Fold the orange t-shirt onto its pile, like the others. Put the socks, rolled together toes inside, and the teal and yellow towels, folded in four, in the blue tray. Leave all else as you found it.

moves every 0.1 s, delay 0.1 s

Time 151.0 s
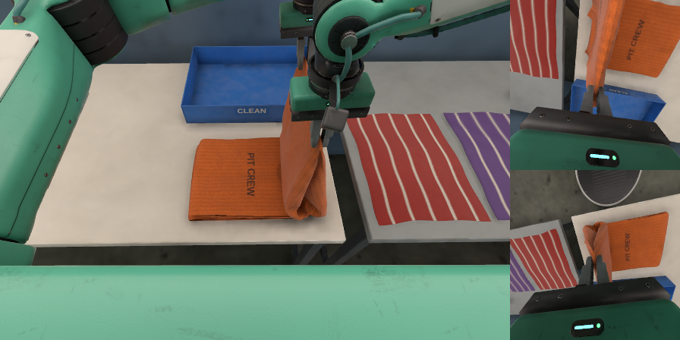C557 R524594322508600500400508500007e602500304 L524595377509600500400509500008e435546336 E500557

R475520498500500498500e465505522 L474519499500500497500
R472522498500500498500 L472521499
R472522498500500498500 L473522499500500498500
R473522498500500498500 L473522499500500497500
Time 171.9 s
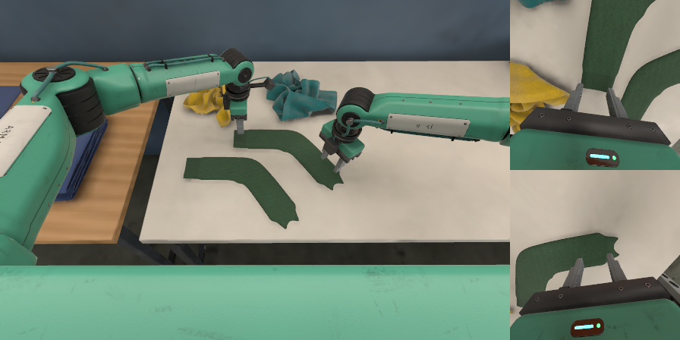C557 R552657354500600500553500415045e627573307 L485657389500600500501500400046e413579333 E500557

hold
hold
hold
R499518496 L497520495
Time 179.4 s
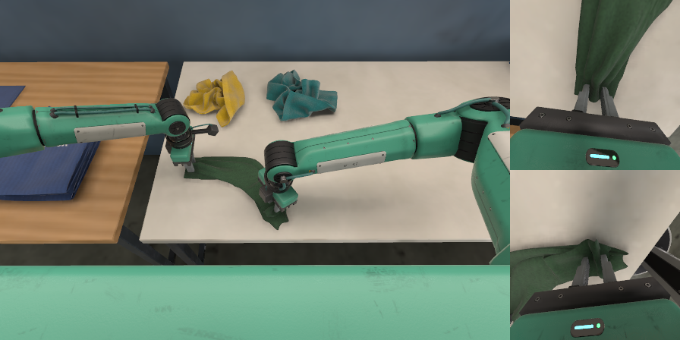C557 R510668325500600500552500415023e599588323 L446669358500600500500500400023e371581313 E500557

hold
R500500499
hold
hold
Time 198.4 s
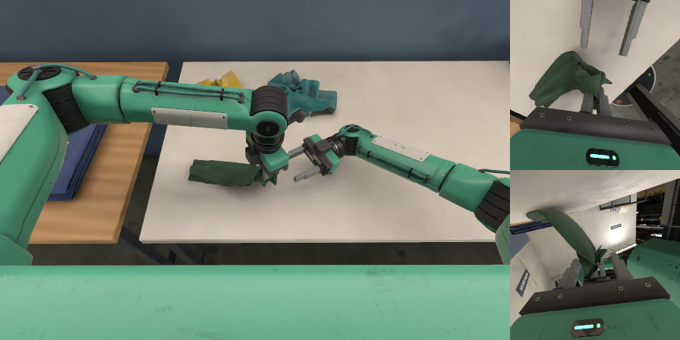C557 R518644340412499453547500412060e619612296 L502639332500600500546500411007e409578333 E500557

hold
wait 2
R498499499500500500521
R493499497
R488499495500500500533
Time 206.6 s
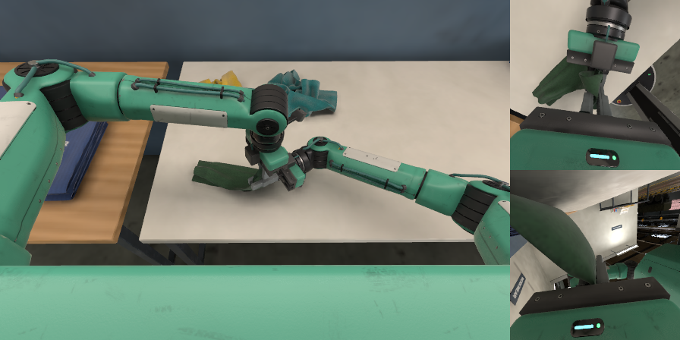C557 R493643328412500453547500412007e611617298 L502639332500600500546500411007e409576333 E500557

hold
hold
hold
L498494498
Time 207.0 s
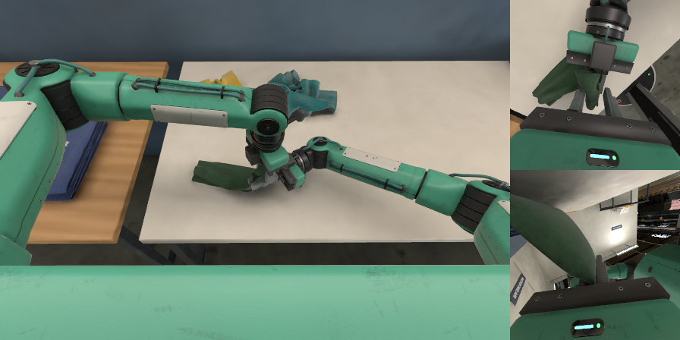C557 R493643328412500453547500412007e611617298 L502639332499600500546500411033e410576333 E500557

R500499499 L496483497
L495475497
L494473496
L490481499500496500503
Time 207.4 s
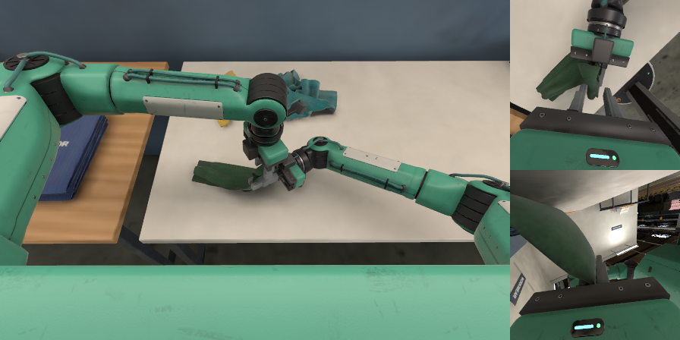C557 R493643328412500453547500412007e611617298 L501632331500600500546500411033e408573333 E500557

L482493506500489500500
L477502511500485500504
L475504512500484500500
L476504512500484500504
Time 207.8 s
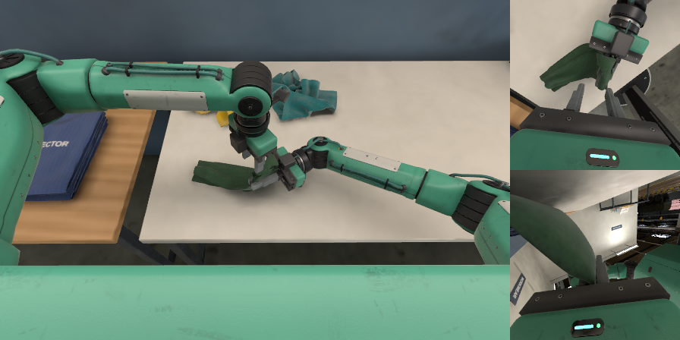C557 R493643328412500453547500412007e611617298 L493629335500600500560500420040e402571331 E500557

L476504511500484500500
L476504511500483500503
L476504511500483500500
L476505512500484500504
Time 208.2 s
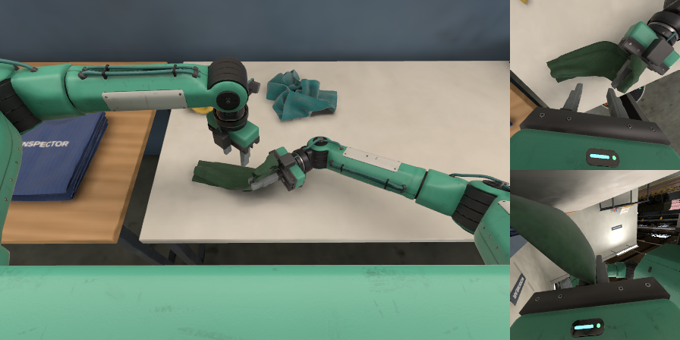C557 R493643328412500453547500412007e611617298 L483631340500600500578500438047e392573328 E500557

L476504512500484500500e483498491
L477504512500484500504
L477504511501484500500
L476510511501484500500
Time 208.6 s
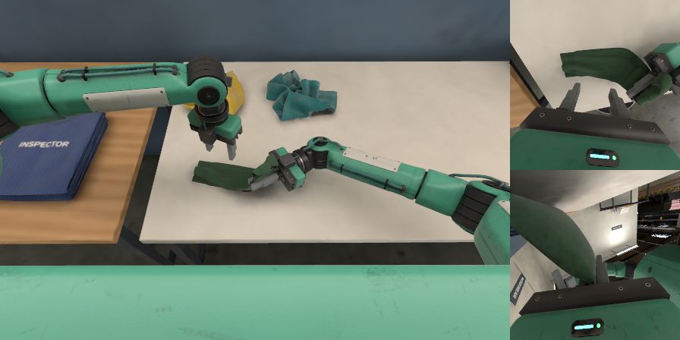C557 R493644328412500453547500412007e611617298 L473634346500600499591500458055e384573323 E500557

L475521512500485500500
L474530512500486500500
L473532511500486500500
L474532511500486500500
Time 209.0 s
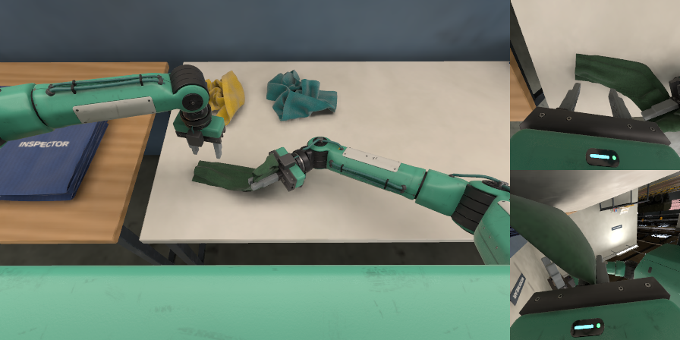C557 R493644328412500453547500412007e611617298 L462644351500600500598500480055e377577318 E500557

L474531511500486501500
L480524508501489501500
L491511503501495500500
hold
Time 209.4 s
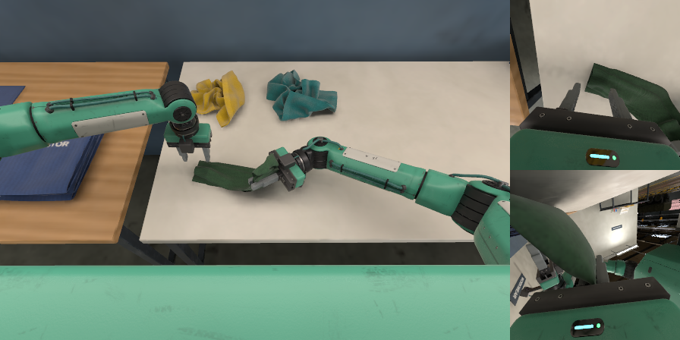C557 R493644328412500453547500412007e611617298 L453656355500600500600500497055e372583313 E500557

hold
L500499499
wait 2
R501500499
hold
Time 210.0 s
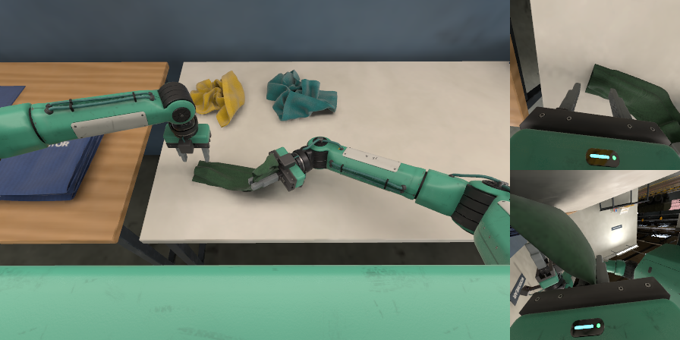C557 R493644328412500453547500412007e611617298 L453656356500600500600500497055e372583313 E500557

hold
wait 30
L501501499500501500497
L505510495500505500500e505501504
L510519491500510500500
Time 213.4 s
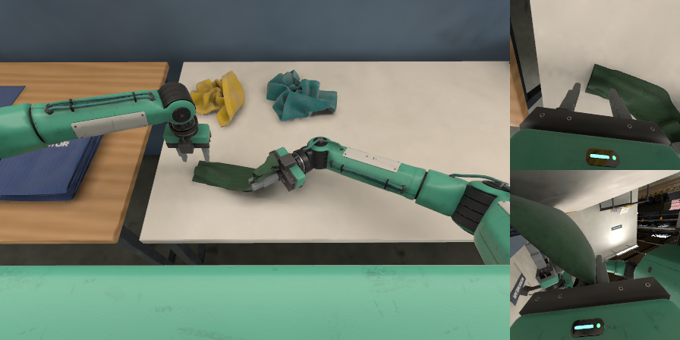C557 R493644328412500453547500412007e611617298 L453656356500600500600500497052e372583313 E500557

L513523490500512500500
L512523490500512500500
L507516494500508500500
L503510497500503500497
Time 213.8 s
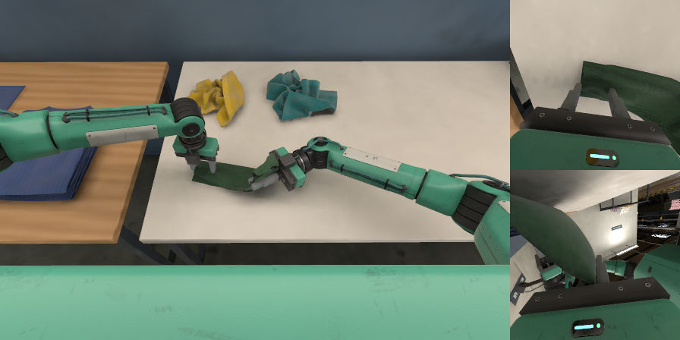C557 R493644328412500453547500412007e611617298 L458665352500600500598500481052e375586314 E500557

L501506499
L500505499
L499505499
L500506499
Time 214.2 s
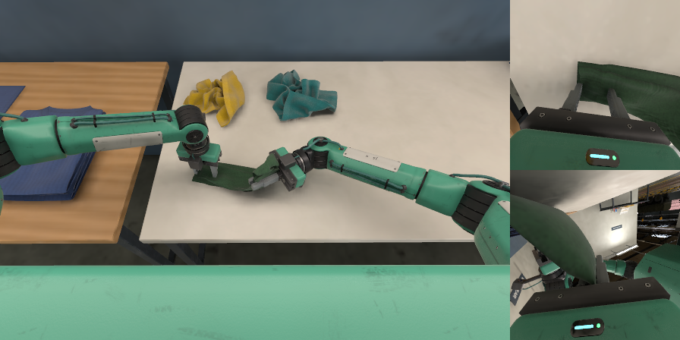C557 R493644328412500453547500412007e611617298 L458669351500600500598500478049e376588314 E500557

hold
L499504499
hold
hold
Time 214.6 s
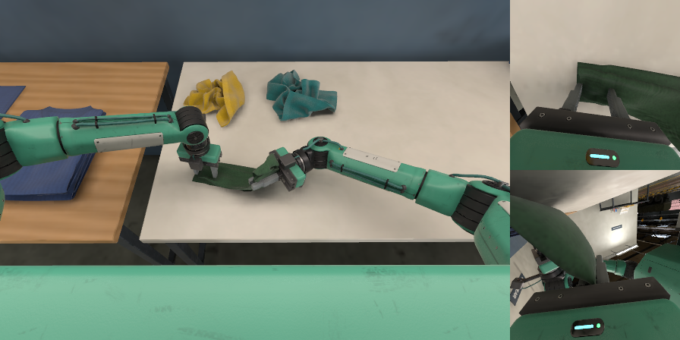C557 R493644329412500453547500412007e611617298 L458670352500600500598500478049e377589315 E500557

hold
L500504499500500500490
L500504499500500500490
L500504498500500499492
hold
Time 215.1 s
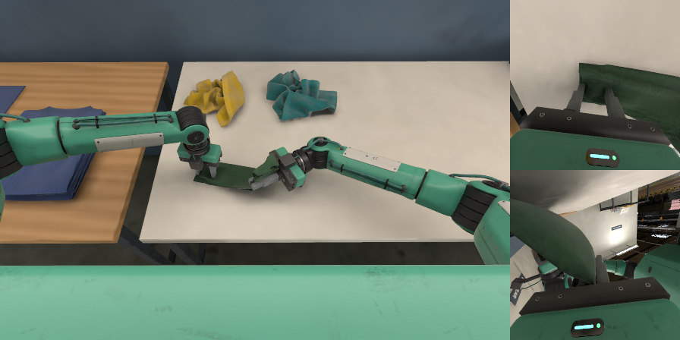C557 R493644329412500453547500412007e611617298 L458670352499600500598501478032e377589315 E500557

L499504498
hold
L500504498499500500490
L500504498499500500490
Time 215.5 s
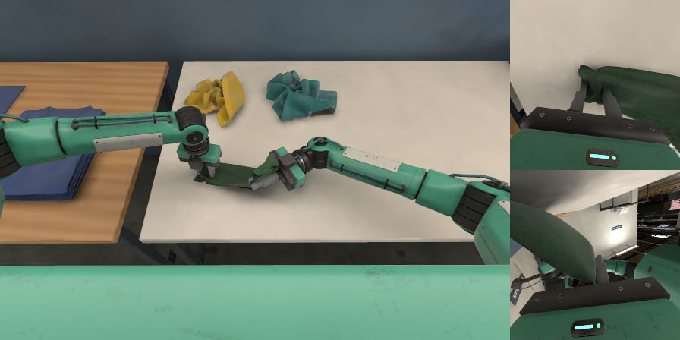C557 R493644329412500453547500412007e611617298 L458670352500600500598500478024e376589315 E500557

L500504498500500500492
hold
L499504498
hold
L499504498499499500492
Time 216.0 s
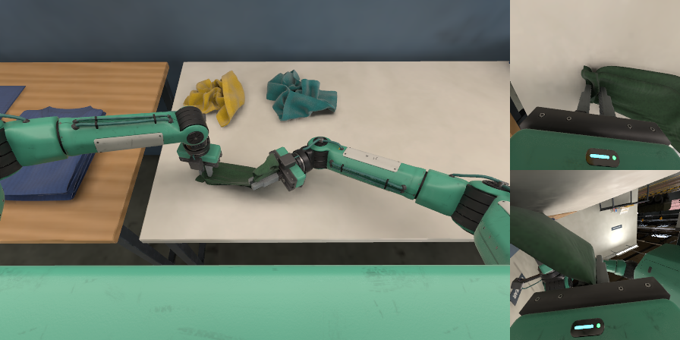C557 R493644329412500453547500412007e611617298 L458670352500600501598501478016e377589315 E500557

L500504498499499500492
L500504498
hold
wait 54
L501496499
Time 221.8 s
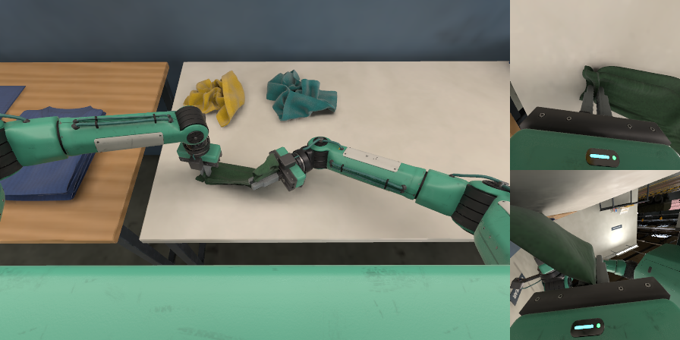C557 R493644329412500453547500412007e611617298 L458670352500600500598500479007e377589315 E500557

L503489501
L505484502
L506482502500501500500
R500497499 L507485504500507500500
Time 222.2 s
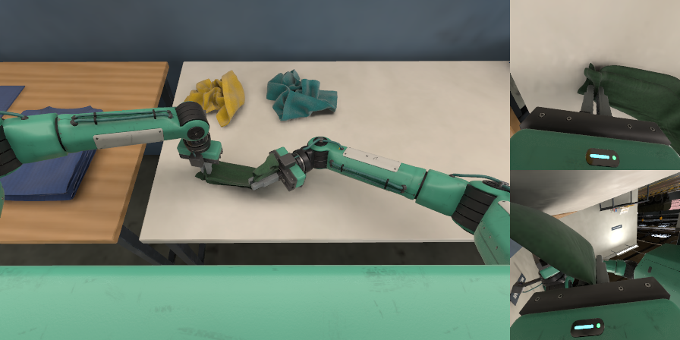C557 R493644328412500453547500412007e611617298 L460666352500600500598500479007e377588315 E500557

R500496499 L508490507500513500500e509492509
R500496499 L509493509500515500500
R500496499 L510493510500515500500
R500496500 L510493509500515500500
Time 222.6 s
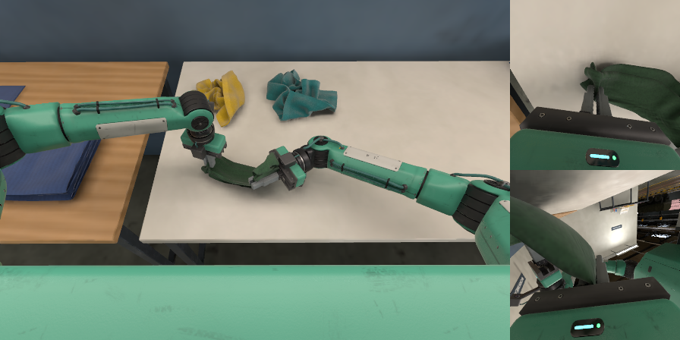C557 R493643328412500453547500412007e612617298 L463661355500600499593500464007e380584318 E500557

R500496499 L509492509501515500500
R500496499 L509493508501516500500
R500496499 L509493508500515500495
R500496499 L509493508500515500500
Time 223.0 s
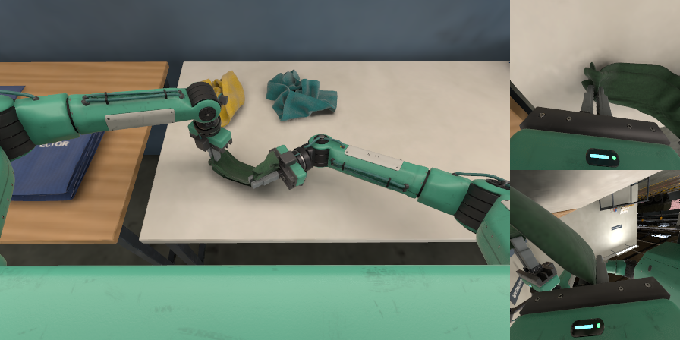C557 R493641328412500453547500412007e612616298 L467658360500600500582500443007e384583321 E500557

R500496499 L509492509500515500500
R500494499 L511484508500514500500e512489509
R500492499 L513475507501513500500
R500491499 L514470506501513500500
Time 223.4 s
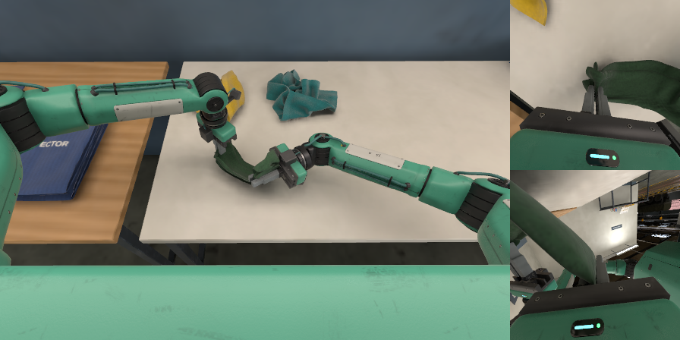C557 R493639328412500453547500412007e613616298 L471654363500600499568500427005e389580324 E500557

R500492499 L514470505500513500500
R500492499 L513470507500513500500
R499492499 L513471505500512500500
L511470499500508500500
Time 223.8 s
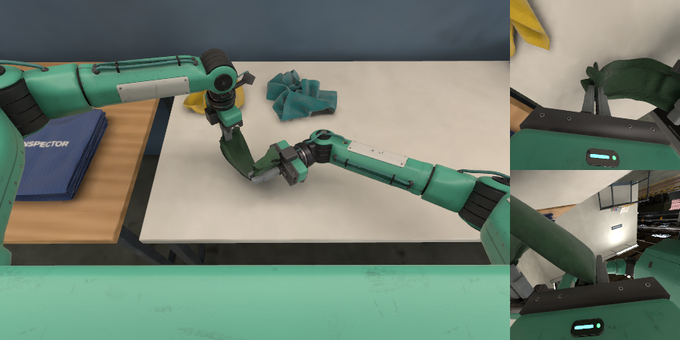C557 R493636328412500453547500412007e614614298 L477642367499600500553500415005e393574328 E500557

R500498499 L508469493e505484504
L507468490e503483503
L507469489e502487502
L508470490e503488502
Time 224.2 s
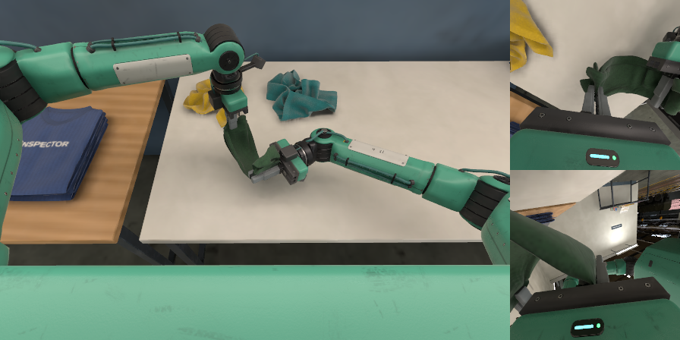C557 R493635328412500453547500412007e614614298 L481629365499600500547501411004e395567329 E500557

L508469490e503487502
L507469490e503484502
L507470488
L510474484
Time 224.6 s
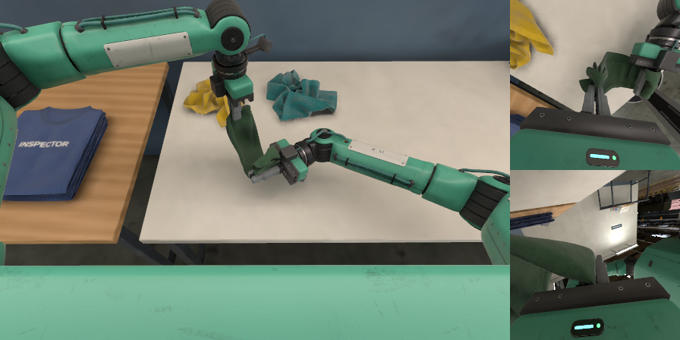C557 R493635328412500453547500412007e614614298 L485616361499600500547501412004e396560330 E500557

L512480478
L513483475
L513482475
L513482475
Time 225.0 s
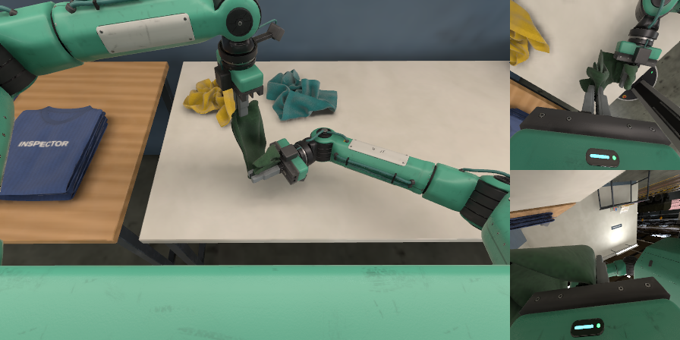C557 R493635328412500453547500412007e614614298 L489606353499600500547501412004e399556331 E500557

L513482475
L513482475
L512483477
L508490485e507493502
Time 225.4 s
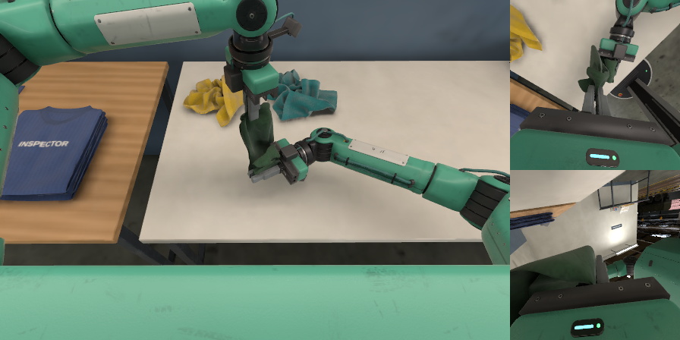C557 R493635328412500453547500412007e614614299 L495598343499600500547501412005e403552332 E500557

Le503496501
L499499499
hold
hold
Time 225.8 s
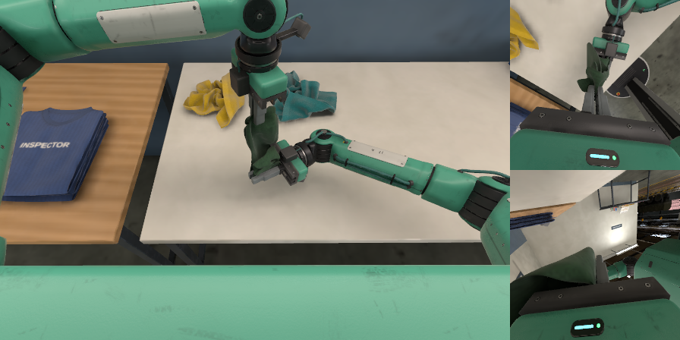C557 R493636329412500453547500412007e613615298 L497597339499600500547501412005e405551333 E500557

hold
R500498498
hold
R499499499
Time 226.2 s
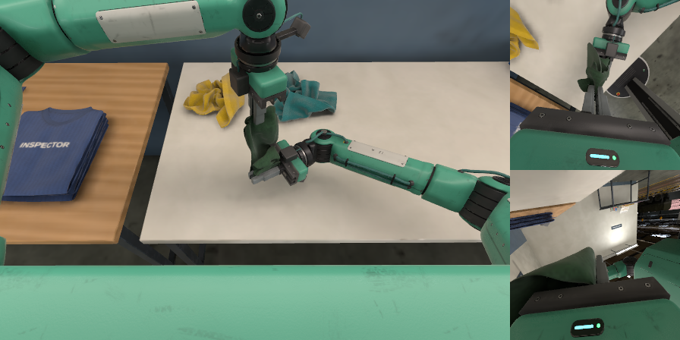C557 R493636328412500453547500412007e613614298 L497597339499600500547501412005e405551333 E500557

hold
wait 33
R499499499493500496500 L492501494
R499499499485500492500 L485503490
R499499499483500491500 L482503488
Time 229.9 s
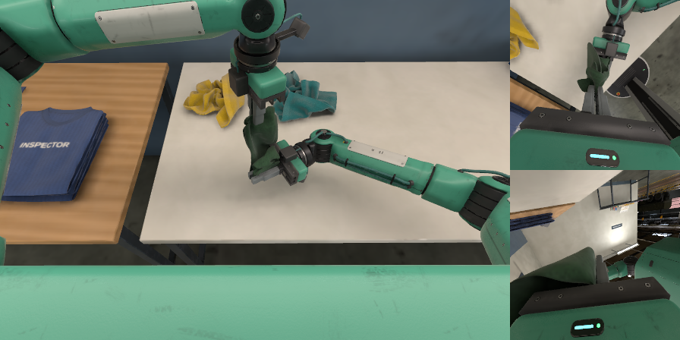C557 R493636328412500453547495412007e613614299 L496598338499600500547501412005e403551332 E500557

R500499499482500490500e502492508 L483503489
R500499499476500487500 L489504492
R500499500470500484500 L496505496
R500499499468500483500 L499505497
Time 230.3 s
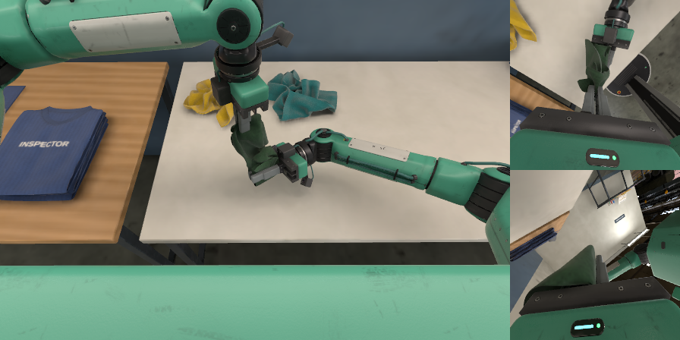C557 R493635328411500453543462418006e615610302 L490599335499600500547501412005e397552331 E500557

R500500499467500483500e499485511 L499505498
R500499499467500483500 L499505498
R499499499467500482500 L499505498
R499500499467500482500 L499505498
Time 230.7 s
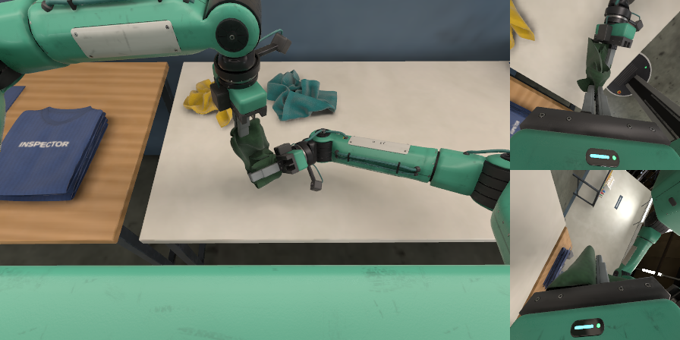C557 R493635328411499454528419448006e615604305 L489601334499600500547500412005e397553330 E500557

R500499499468499482500 L499505498
R500499499468499482500 L498505497
R499499499469500484500e496485511 L498505497
R499500499481500490500 L499503498
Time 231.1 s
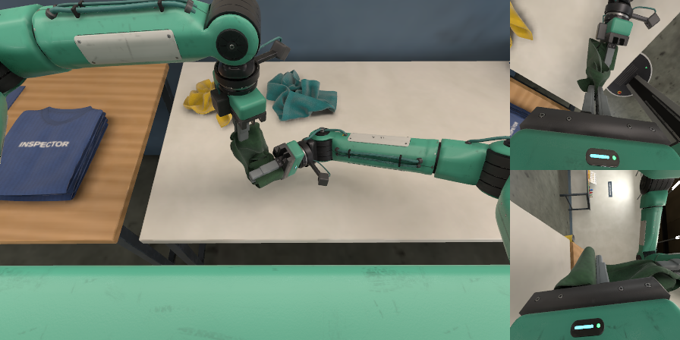C557 R493635328412500453503400494006e614598309 L489604334499600500547501412005e396555330 E500557

R500500499494500496500
R500499499499500499500
hold
hold
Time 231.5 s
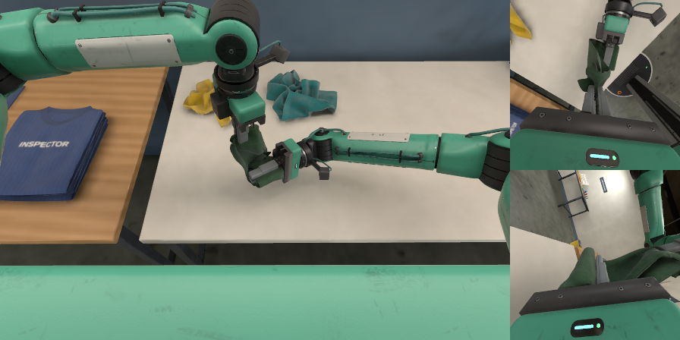C557 R493635328411500454494401512006e614595311 L489605333499600500547500412005e396555330 E500557

hold
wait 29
R500499499495500497500 L507501500
R500499499490500495500 L515502501
R500500499488500494500 L519503502e516499506
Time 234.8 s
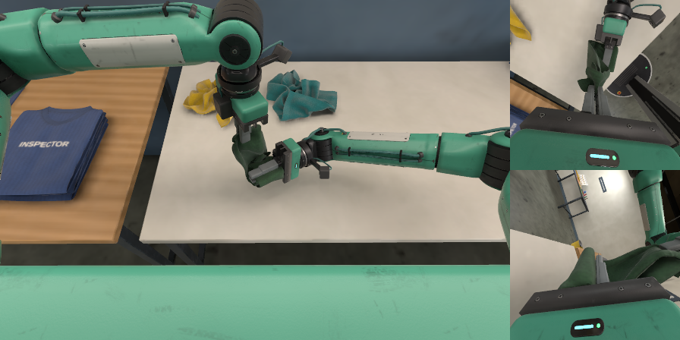C557 R493635328411500454492402516006e614595311 L491605334499600500547500412005e398556331 E500557

R500500499488500493500 L518504501
R500499499488500493500e497493504 L515505494502501501500
R499498499488500494500 L512506488505501502500
R499499498488500494500 L512509484506500502500
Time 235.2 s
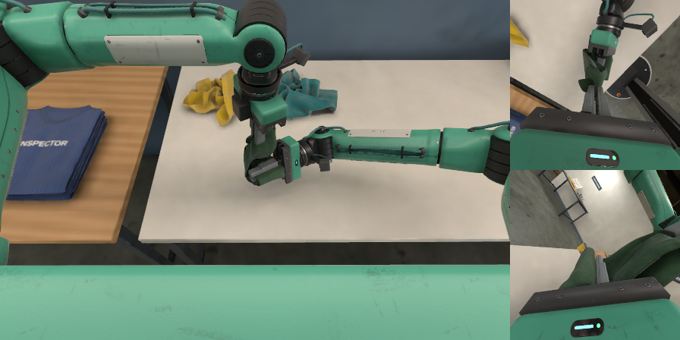C557 R493634328411500454483407533006e614593312 L498607333498600502546503411005e405554333 E500557

R499500498488500493500 L512510483506500503500
R500499500489500493500 L512509484506500503500
R500499499489500494500 L511509484506500503500
R499499499488500494500 L509512485507500503500
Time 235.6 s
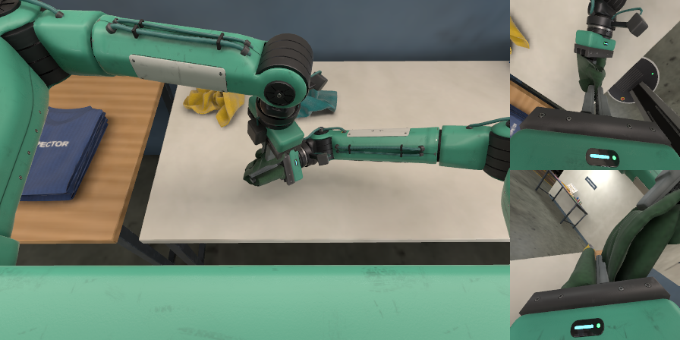C557 R493635328411500454474417549006e613590314 L503612326494599511546513412004e414554335 E500557

R499499499488500494500 L507516487508501504500
R499499499488500493500 L506519488508501504500
R499499499489500493500 L506519488507500504500
R499499499489499494500 L506518488507500504500
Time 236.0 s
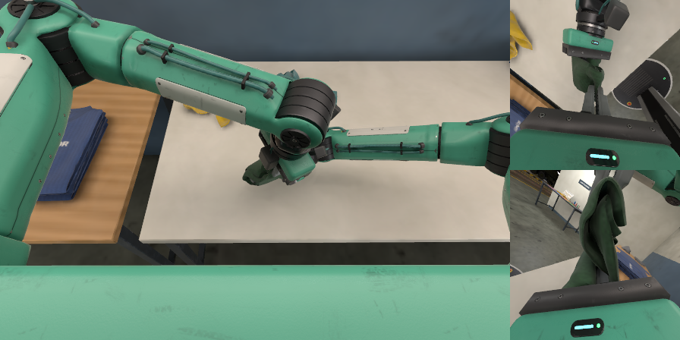C557 R493635328411500454467429563006e613588315 L507619321489597522545525414004e424555337 E500557

R499500499489500494500 L506517489507500504500
R499499499493500496500 L503510492505500502500
Re497497503 L500503496502500501500
hold
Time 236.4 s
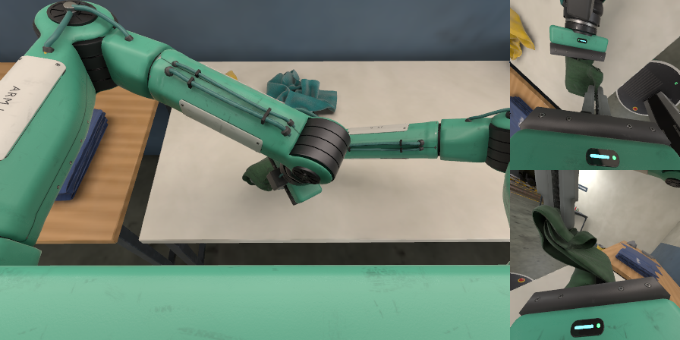C557 R493635328411500454463440571006e611587316 L509625318484594530544534417004e433557337 E500557

hold
hold
hold
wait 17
R499499499493500496500 L499505500
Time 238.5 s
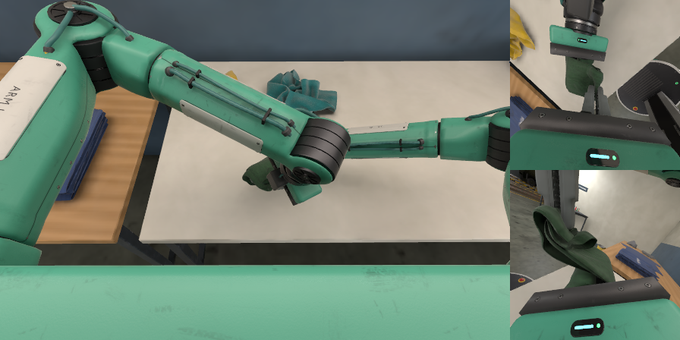C557 R493635328411500454463440571006e611586316 L509625318484594530544534417004e434557337 E500557

R499499499486500493500 L498510501
R499499499484500492500 L498513501
R499500499484500491500 L498513501
R499499499484500491500 L498513501
